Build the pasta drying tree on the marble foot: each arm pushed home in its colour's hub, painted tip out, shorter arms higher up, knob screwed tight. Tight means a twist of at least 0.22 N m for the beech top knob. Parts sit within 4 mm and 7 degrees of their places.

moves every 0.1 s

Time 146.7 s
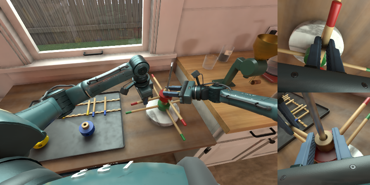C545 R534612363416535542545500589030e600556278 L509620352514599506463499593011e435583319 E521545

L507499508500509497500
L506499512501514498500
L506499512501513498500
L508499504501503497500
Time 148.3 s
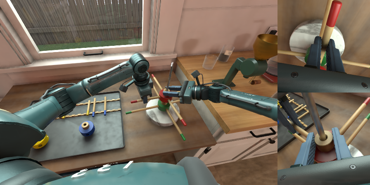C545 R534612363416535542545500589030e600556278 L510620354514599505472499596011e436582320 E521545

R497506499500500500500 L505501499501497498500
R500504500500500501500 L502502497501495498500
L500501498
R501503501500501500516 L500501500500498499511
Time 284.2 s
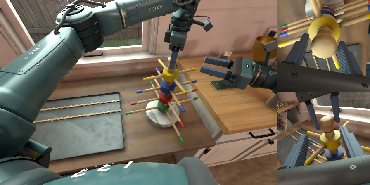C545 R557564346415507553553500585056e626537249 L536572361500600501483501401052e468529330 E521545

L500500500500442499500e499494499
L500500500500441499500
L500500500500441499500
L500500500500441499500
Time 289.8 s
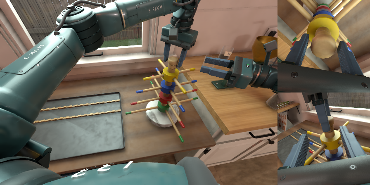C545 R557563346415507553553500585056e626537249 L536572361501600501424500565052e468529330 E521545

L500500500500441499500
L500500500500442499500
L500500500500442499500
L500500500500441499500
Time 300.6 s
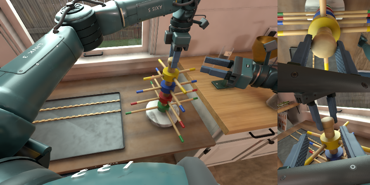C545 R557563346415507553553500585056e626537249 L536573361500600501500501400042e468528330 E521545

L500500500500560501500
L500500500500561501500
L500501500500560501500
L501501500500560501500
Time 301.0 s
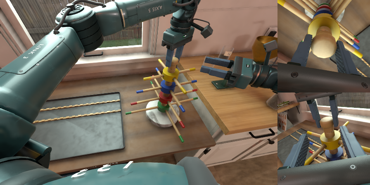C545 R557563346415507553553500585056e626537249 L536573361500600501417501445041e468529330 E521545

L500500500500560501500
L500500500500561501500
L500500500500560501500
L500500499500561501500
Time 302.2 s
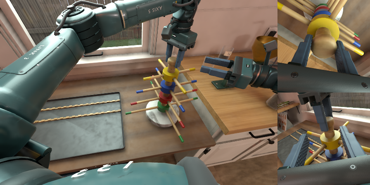C545 R557563346415507553553500585056e626537249 L536573361501600501442499581040e468530330 E521545

L500501500500501500512
hold
L500500500
hold
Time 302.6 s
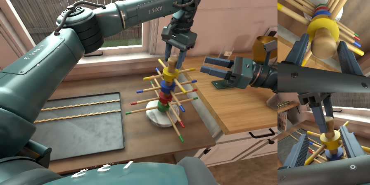C545 R557563346415507553553500585056e626537249 L536573361501600501443499582052e468530330 E521545

L500499500500496500500
L500500500500479500500
L500500500500460500500
L500500500500452499500
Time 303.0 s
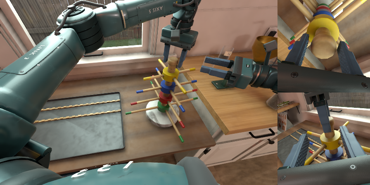C545 R557563346415507553553500585056e626537249 L536573361500600501420499560052e468529330 E521545

L500500500500451499500
L500500500500450499500
L500500500500450499500
L500500500500450499500
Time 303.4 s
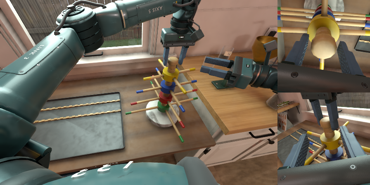C545 R557563346415507553553500585056e626537249 L536573361500600501402501480052e468529330 E521545

L500500500500450499500
L500500500500450499500
L500500500500450499500
L500500501500450499500
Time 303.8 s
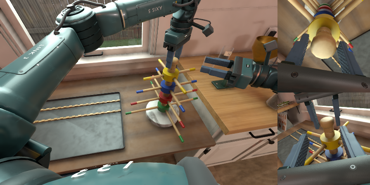C545 R557563346415507553553500585056e626537249 L536573361501600501443501418052e468529330 E521545

L500500500500454499482
L500500500500471500500
hold
hold
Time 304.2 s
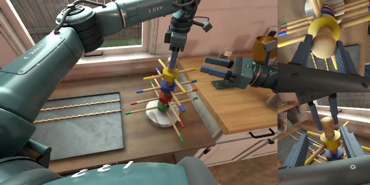C545 R557563346415507553553500585056e626537249 L536573361500600501475501403040e468529330 E521545

L500500500500503500500
L500500500500521500500
L500500500500540500493
L500500500500549501500
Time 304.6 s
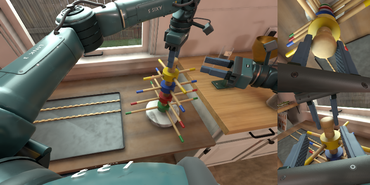C545 R557563346415507553553500585056e626537249 L536573361501600501440501420041e468529330 E521545

L500500500500551501500
L501500500500552501500
L500500500500552501500
L500500500500551501500
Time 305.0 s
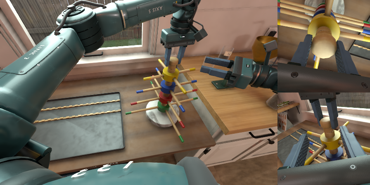C545 R557563346415507553553500585056e626537249 L536573361500600501402501483041e468529330 E521545

L500500499500552501500
L500500499500552501500
L500500500500552501500
L500500500499552501500
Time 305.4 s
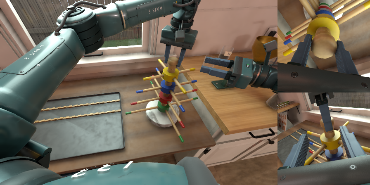C545 R557563346415507553553500585056e626537249 L536573361500600501417500555041e468530330 E521545

L499501500499548501500
L499501500500531500500
hold
L500500500500503500504
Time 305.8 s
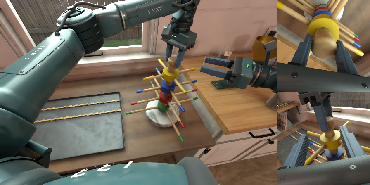C545 R557563346415507553553500585056e626537249 L536573361501600501441500581040e468530330 E521545

hold
hold
hold
L499500500500501500520
hold
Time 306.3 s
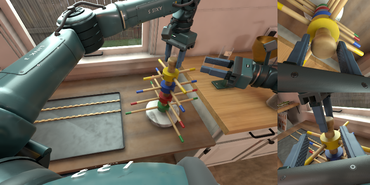C545 R557563346415507553553500585056e626537249 L536573361501600501442500581054e468530330 E521545

L500500500
hold
R502500499 L500496500
R505500497 L500490500
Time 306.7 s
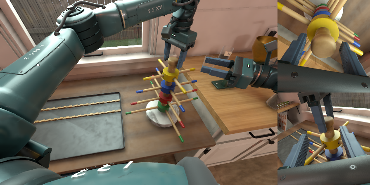C545 R558563346415507553553500585056e626537249 L536572361501600501442500581060e468530330 E521545

R509499494 L497482499
R513499491 L492476497
R516499490 L480476494
R516498490 L466484489
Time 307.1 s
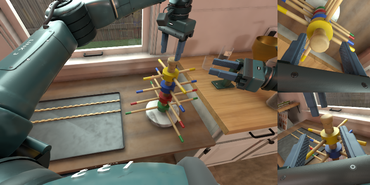C545 R564563342415507553553500585056e628537245 L530562359501600501442500582060e464525330 E521545

R514498491 L454492485
R510499493 L447496482
R506500496 L452498483e449500498
R503500499 L463500487
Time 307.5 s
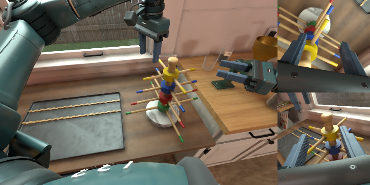C545 R568563340415507553553500585056e630537241 L509561352501600502442499581060e441526331 E521545

L478500492
L491501497
hold
L500500500
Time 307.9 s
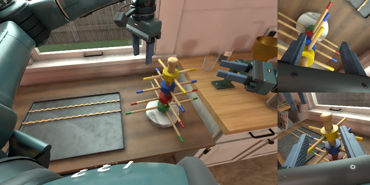C545 R568563340415507553553500585056e630537241 L505561351501600501442499582060e435526330 E521545

hold
hold
hold
hold
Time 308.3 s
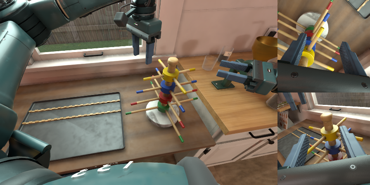C545 R568563340415507553553500585056e630537241 L505561351501600501442500582060e435526330 E521545

hold
hold
hold
hold
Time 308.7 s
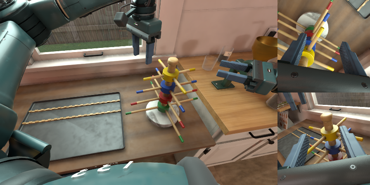C545 R568563340415507553553500585056e630537241 L505561351501600501442500581060e435526330 E521545

done
